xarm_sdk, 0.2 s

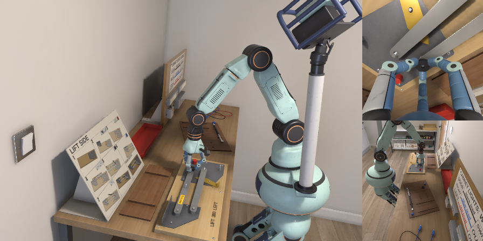R 378 151 52, -3 -1 -100, 94 34 -3, 22, tips 0 -19 145, 16 11 145, -17 9 146. Base. Camera 247 1396 784, 15 -91 -38, -98 -20 9
arm.set_servo_cartesian([378.4, 151.1, 51.5, -178.0, -0.1, 109.9])
arm.set_gripper_position(133)
arm.move_thumb(0.0, -18.7, 145.4)
arm.move_index(16.4, 10.6, 145.4)
arm.move_middle(-16.5, 9.5, 146.0)
base.move(0.0, 0.0, 0.0)

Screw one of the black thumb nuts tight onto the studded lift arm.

arm.set_servo_cartesian([377.0, 151.8, 52.5, -178.1, -0.1, 82.0])
arm.set_gripper_position(43)
arm.move_thumb(0.0, -0.5, 136.1)
arm.move_index(-5.7, -3.0, 131.3)
arm.move_middle(8.5, -5.0, 129.8)
base.move(-0.1, 0.0, 0.0)
